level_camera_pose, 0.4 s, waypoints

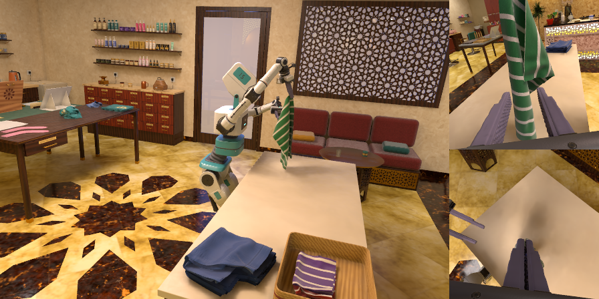R 483 304 2278, 39 89 23, 32 10 -94, 2. L 467 504 2459, 4 28 -96, -100 0 -4, 46. Base. Camera 857, 1 30 95, 100 -5 0
R621576819539589523532510406002 L617626865504528404400500496046 B500500500

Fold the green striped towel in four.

R621576819539589523532510406000
